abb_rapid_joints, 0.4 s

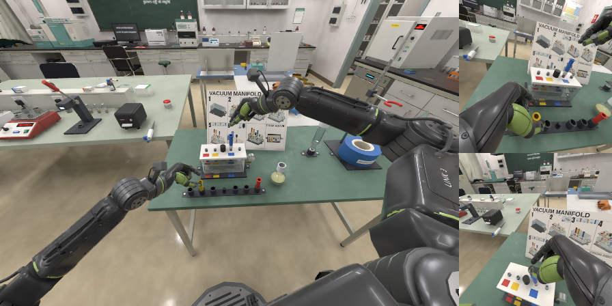R joints 94 61 -83 104 75 -50 78, 574 -203 252, 17 62 -77, 96 -27 0, 0, tips 15 38 124, 16 56 126, 6 44 75, -10 41 66, -21 39 60. L joints 43 33 -55 113 44 -50 77, 475 -33 101, -8 -76 -64, -100 10 0, 19, tips 15 -23 124, 15 -71 126, 6 -43 74, -10 -40 66, -21 -39 59. Torso joints 373. Base. Head -19 42. Camera 102 -28 548, 70 -24 -67, -32 -95 0
T_ROB_R: MoveAbsJ [93.5,61.1,-82.8,103.8,75.1,-50.4,78.5], vmax, fine, tool0;
T_ROB_R: g_MoveTo 0.0;
T_ROB_R: Set_thumb [15.0,37.6,124.3];
T_ROB_R: Set_index [16.2,56.3,125.8];
T_ROB_R: Set_middle [6.2,43.6,74.7];
T_ROB_R: Set_ring [-9.7,40.5,65.8];
T_ROB_R: Set_little [-20.7,39.0,59.7];
T_ROB_L: MoveAbsJ [43.4,32.9,-54.7,112.6,43.6,-49.7,76.7], vmax, fine, tool0;
T_ROB_L: g_MoveTo 19.2;
T_ROB_L: Set_thumb [14.5,-22.9,124.3];
T_ROB_L: Set_index [14.8,-71.2,125.5];
T_ROB_L: Set_middle [6.2,-43.1,74.2];
T_ROB_L: Set_ring [-10.0,-40.1,65.7];
T_ROB_L: Set_little [-21.2,-38.9,59.2];
Set_torso [372.6];
Set_base [0.0,0.0,0.0];
Set_head [-18.9,42.0];

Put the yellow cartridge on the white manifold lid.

T_ROB_R: Set_thumb [14.9,37.6,123.9];
T_ROB_R: Set_index [16.2,56.0,126.0];
T_ROB_R: Set_middle [6.2,43.5,74.0];
T_ROB_R: Set_ring [-9.8,39.8,66.2];
T_ROB_R: Set_little [-20.3,39.0,59.9];
T_ROB_L: MoveAbsJ [39.4,32.4,-56.0,109.3,41.1,-44.9,74.4], vmax, fine, tool0;
T_ROB_L: g_MoveTo 19.5;
T_ROB_L: Set_thumb [14.6,-22.2,124.4];
T_ROB_L: Set_index [14.6,-70.6,125.5];
T_ROB_L: Set_middle [6.1,-43.4,74.2];
T_ROB_L: Set_ring [-10.1,-40.3,65.5];
T_ROB_L: Set_little [-20.8,-38.9,59.2];
Set_base [-0.1,-0.1,0.0];
